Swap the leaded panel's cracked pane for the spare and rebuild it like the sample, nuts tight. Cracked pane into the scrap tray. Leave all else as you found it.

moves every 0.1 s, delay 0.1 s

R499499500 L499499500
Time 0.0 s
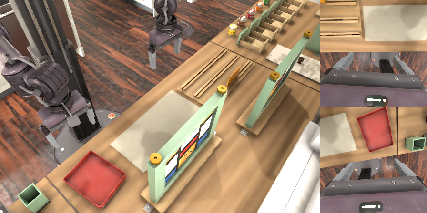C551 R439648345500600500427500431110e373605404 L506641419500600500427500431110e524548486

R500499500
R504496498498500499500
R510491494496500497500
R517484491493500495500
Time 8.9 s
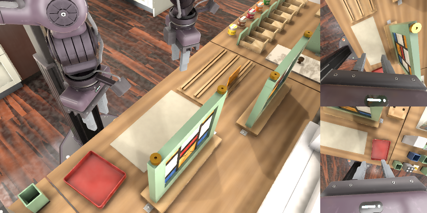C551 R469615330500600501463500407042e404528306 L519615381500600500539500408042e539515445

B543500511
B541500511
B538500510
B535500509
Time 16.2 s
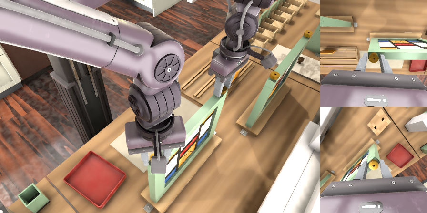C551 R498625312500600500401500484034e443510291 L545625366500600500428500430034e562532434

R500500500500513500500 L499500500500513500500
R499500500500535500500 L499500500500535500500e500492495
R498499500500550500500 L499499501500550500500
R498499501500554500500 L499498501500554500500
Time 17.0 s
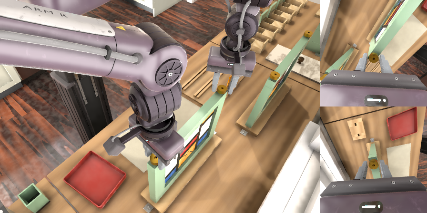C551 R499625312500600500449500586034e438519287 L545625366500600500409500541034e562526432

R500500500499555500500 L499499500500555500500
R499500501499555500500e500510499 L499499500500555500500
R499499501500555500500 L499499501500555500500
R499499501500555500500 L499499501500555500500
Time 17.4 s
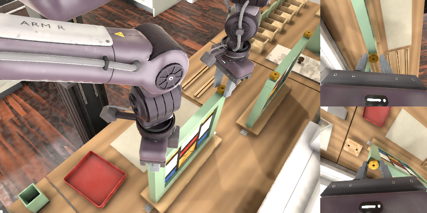C551 R499625312500600500531500595034e437524286 L545625366500600500470500596034e561520429

R499499501500555500500 L499499501499555500500e497487494
R499499501500555500500 L499499501499555500500
R499499501500555500500e499508499 L499499501500555500500
R498500501500555500500 L499500501500555500500
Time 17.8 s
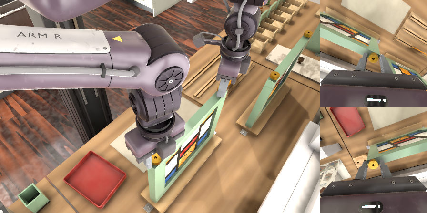C551 R499625312500600501592500540034e435529285 L545625366500600500552500585034e559515427

R499499501500555500500e502501501 L499499501500555500500e499498497
R499500501500555500500e504498501 L499499501500555500500
R500499501499555500500 L499500501500555500500e500502498
R499499501500555500500e502500501 L499500501499555500500
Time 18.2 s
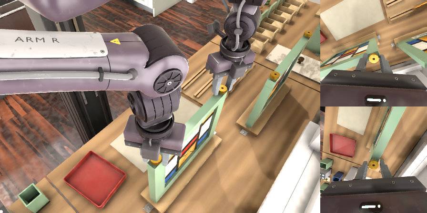C551 R499625312500600500591500458034e435530285 L545625366500600500598500518034e559513426

R499499500500555500500 L499500501500555500500e501502501
R500498500500555500500e503501500 L499498500500555500500
R498500501500555500500e504498501 L499499501500555500500e500504498
R499499501500555500500 L500499501500555500500
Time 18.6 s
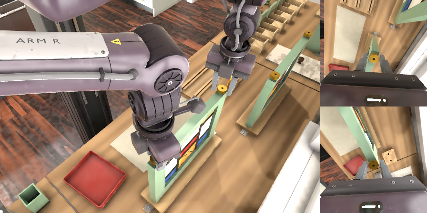C551 R499624312500600500529500404034e435529285 L545625366500600500578500438034e559513426

R499500501500555500500e503499501 L500500502500555500500
R499499501500555500500e503498501 L499499501500555500500
R499498501500542500500 L499499501500542500500
R498500501500520500500 L499499500500520500500
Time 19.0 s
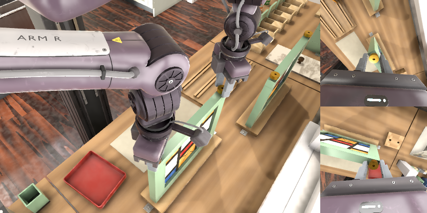C551 R499624312500600500450500414034e435530285 L545625366500600500508500400034e557509424

hold
R500499501
hold
hold
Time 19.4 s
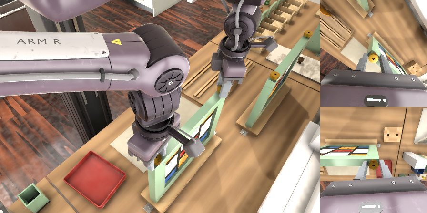C551 R499625312500600500442500419034e435530285 L545625366500600500499500400034e557509424

hold
hold
R499499502
hold
R499499501
hold
R499499501500500500466 L499499501500500500466
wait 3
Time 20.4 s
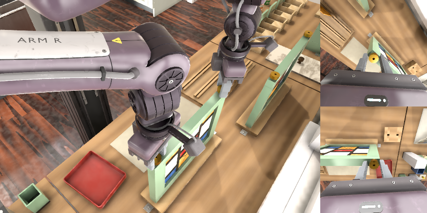C551 R499624312500600500442500419034e435530285 L545625366500600500499500400034e557509424

hold
hold
hold
hold
R500500501500496500500 L499500501499496500500
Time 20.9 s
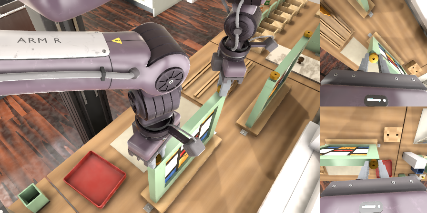C551 R498624312500600499442499419024e435530285 L545625366500600500499500400024e557509424

R500500501500477500500e503494500 L499500501499477500500
R499500501501456500500 L499500501500456500500
R499500501501447500500 L499500501500447500500
R499500501500445500500e505490502 L499500501500445499500
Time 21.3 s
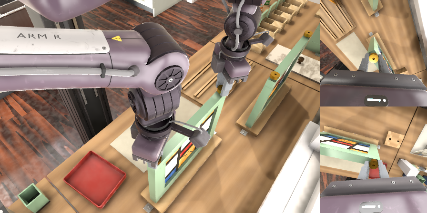C551 R498624312500600500483500401024e436527286 L545625366500600500543500410024e559513426

R499500501500445500500 L499500501500445499500
R499500501500445500500 L499500501500445500500
R499499501500445500500e507489504 L499500502500445500500
R499499501500445500500 L499500502500445500500e502511503
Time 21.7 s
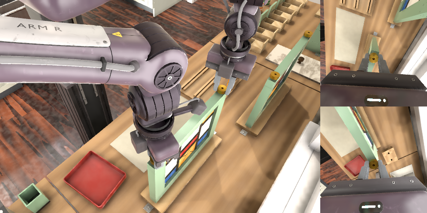C551 R498624312500600500563500422024e437522286 L545625366500600500596500472024e561519429

R499499501500445500500 L499500502500445500500
R499499501500445500500 L499500502500445499500
R499499501500445500500e508489505 L499500502500445499500
R499499501500445500500 L499499502500444500500
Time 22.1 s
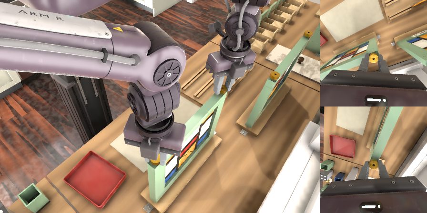C551 R499624312500600500600500495024e439517288 L545625366500600500585500553024e562524431

R499499501500445500500 L499499502500445500500
R499499501500445500500 L499499502500445500500e500507500
R499499501500445500500e505497503 L499499502500445500500
R499499501500445500500e502504500 L499499502500445500500
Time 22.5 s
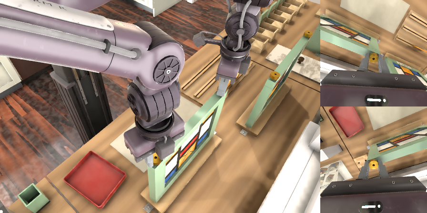C551 R499624312500600500570500571024e441513289 L545624366500600500516500599024e562528432

R499499501500445500500 L499499502500445500500e500501499
R499499501500445500500e503501501 L499499502500445500500
R499499501500445500500e502504500 L499499502500445500500e500504498
R499499501500445500500e502503500 L499499502500445500500e499499498
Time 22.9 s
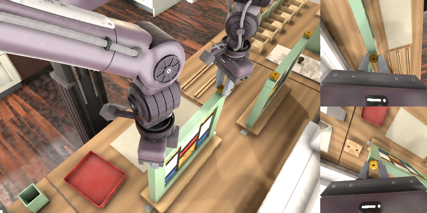C551 R499624312500600500493500600024e441513289 L545624366500600500437500577024e562529433

R499499501500445500500e503500501 L499499502500445500500
R499499501500445500500e501501500 L499499502500445500500e501502498
R499499501500445500500e502501501 L499499502500445500500e500498495
R499499501500445500500 L499499502500445500500
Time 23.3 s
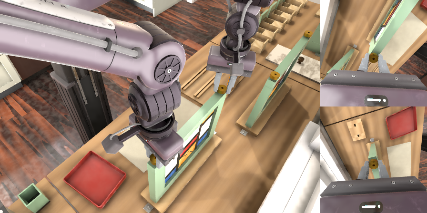C551 R499624312500600500421500561024e441513289 L545624366500600500400500504024e562529433

R499499501500445500500 L499499501500445500500e500506499
R499499501500448500500 L499499502500449500500
R499499501500468500500 L499499502500468500500
R499499501500489500500
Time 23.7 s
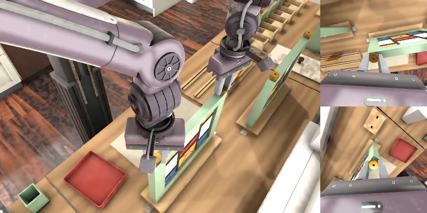C551 R499624312500600500401500488024e443509291 L545624366500600500425500433024e562531433

hold
L499499501500500500500
hold
R499499501500501500510 L499499501500501500510
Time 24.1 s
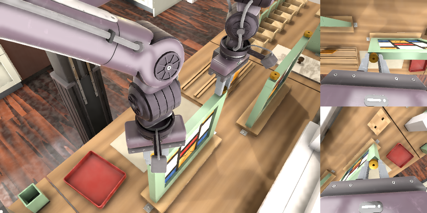C551 R499624312500600500401500484024e443509291 L545624366500600500429500430024e562532433

hold
hold
hold
hold
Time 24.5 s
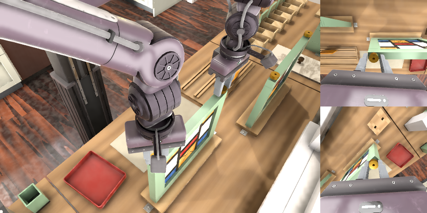C551 R499624312500600500401500484034e443509291 L545624366500600500428500431034e562531433

hold
R499500500500503500500 L499500501500503500500
R499500500500523500500 L499500501500523500500
R499499501500545500500 L499499501500544500500e500492496
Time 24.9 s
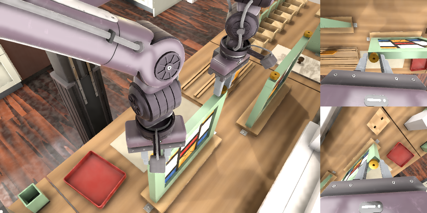C551 R499624312500600500400500500034e442510291 L545625366500600500418500442034e562531433

R499499501500553500500 L499499500500553500500
R499500500500554499500 L498499500500555500500
R498500501499555500500 L499499501500555500500e499490495
R498499501500555500500e499510498 L499499501500555500500
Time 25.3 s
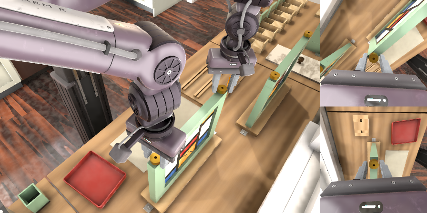C551 R498624312500600500432500574034e439516288 L545624366500600500402500521034e562527432

R499499501500555500500 L499499501500555500500
R500499501500555500500 L499499501500555500500
R499500501500555500500 L499500501500555500500e498489493
R499500500499555500500 L499500501500555500500
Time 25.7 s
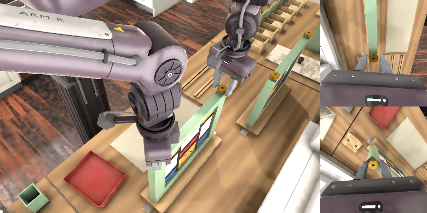C551 R499624312500600501510500599034e438521287 L545625366500600500451499587034e561522430

R499500500499555500500 L499499501500555500500
R499499501500555500500 L499499501500555500500e497489493
R499499501500555500500 L500499500499555500500
R498499501500555500500e499509499 L499499501500555500500
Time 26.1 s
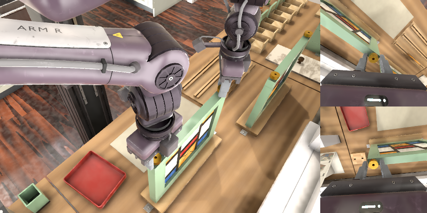C551 R499624312500600500581500558034e436526286 L545624366500600500533500594034e560517428

R499500501500555500500 L499499501500555500500
R499500501500555500500 L499499500499555500500
R499499501500555500500e503500501 L499500501500555500500e498498496
R499499501500555500500 L499499501500555500500e500503499
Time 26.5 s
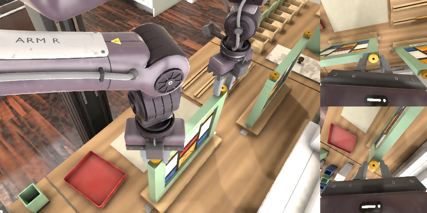C551 R498624312500600500597500478034e435529285 L545624366500600500593500538034e559513426

R500499501500555500500e502502501 L499499501500555500500e500502499
R499499501500555500500e504498501 L499499502500555500500e500502499
R499499501500555500500 L499499501500555500500
R499499501500555500500e502503501 L499500501500555500500e500501498
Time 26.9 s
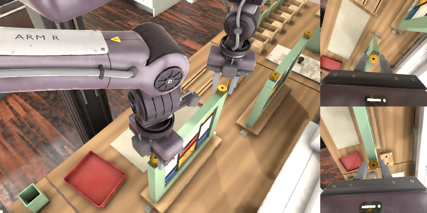C551 R499624312500600500548500412034e435529285 L545624366500600500590500456034e559513426

R498500501500555500500e504498501 L499500501500555500500e501503500
R499500501500555500500 L500499501500555500500
R499499501500555500500e501506499 L500499501500555500500
R499499500500551500500 L499499500500551500500
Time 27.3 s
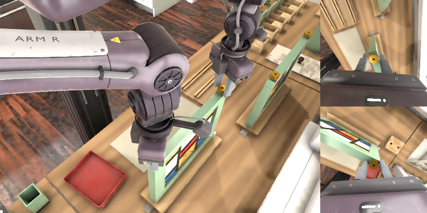C551 R499624312500600500476500403034e435529285 L545624366500600500536500407034e559513426

R499499501500531500500 L499499501500531500500
R499500501500511500500 L499499501500511500500
hold
hold
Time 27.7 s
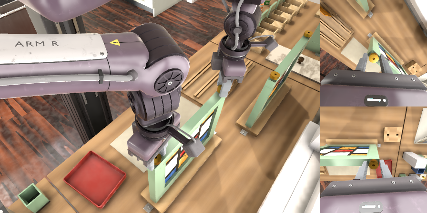C551 R499624312500600500441500419034e434531285 L545624366500600500498500400034e557509424

R499499501500499500466 L499500501500499500466
hold
R498499501500500500500
hold
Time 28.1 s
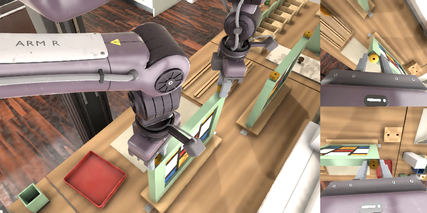C551 R499624312500600500441500419033e434531285 L545624366500600500499500400027e557509424

L499499501
hold
R500499501500496500500 L499499501500496500500
R500499501500476500500 L499499501500477500500
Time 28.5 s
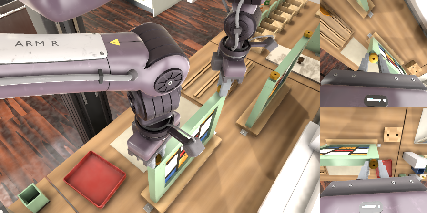C551 R498624312500600500443500418024e434531285 L545624366500600500501500400024e558510425

R499499501500456500500e504492500 L499499501500456500500
R500499501500447500500 L499499501500447500500
R500499501500445500500 L499499501500445500500
R500499501500445500500e506489502 L499499501500445500500
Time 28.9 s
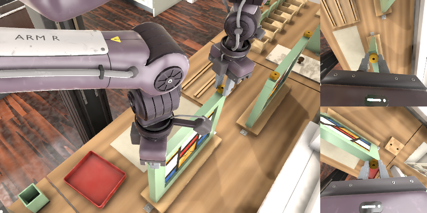C551 R498624312500600500515500401024e435528285 L545624366500600500569500427024e560515427

R500499501500445500500 L499499501500445500500
R499499501500445500500 L499499501500445500500e502510502
R499499501500445500500 L499499501500445500500
R499499501500445500500e506488503 L499499501500445500500
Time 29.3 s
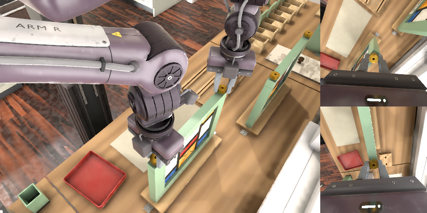C551 R498624312500600500584500445024e437523286 L545624366500600500600500503024e561520430

R499499501500445500500 L499499501500444500500
R499499502500444500500 L499499501500444500500
R499499502500445500500e507489504 L500499501500445500500e500509501
R499499502500445500500 L500499501500445500500
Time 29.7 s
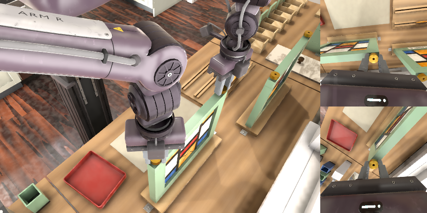C551 R499624312500600500596500526024e439518287 L545624366500600500563500577024e562525431

R499499502500445500500 L500499501500445500500
R499499501500445500500e508487506 L499499501500445500500
R499499501500445500500e506492504 L499499502500445500500
R499499501500445500500 L499499502500445500500e499499497
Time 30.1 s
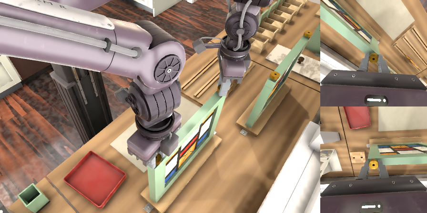C551 R499624312500600500544500590024e441513289 L545624366500600500484500599024e562529433

R499499501500445500500e501501500 L499499502500445500500
R499499501500445500500 L499499502500445500500e500501499
R499499501500445500500e501503500 L499499502500445500500e500497497
R499499501500445500500e500504499 L499499502500445500500
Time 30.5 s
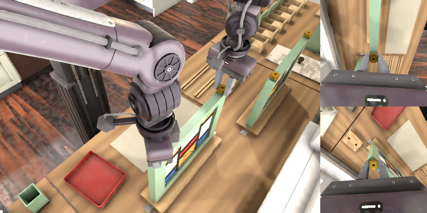C551 R499624312500600500462500592024e441513289 L545624366500600500416500554024e562528433

R499499501500445500500e500502499 L499499502500445500500e500503499
R499499501500444500500e501500500 L499499502500445501500e501498496
R499499501500445500500 L499499502500445500500
R499499501500445500500 L499499502500445500500
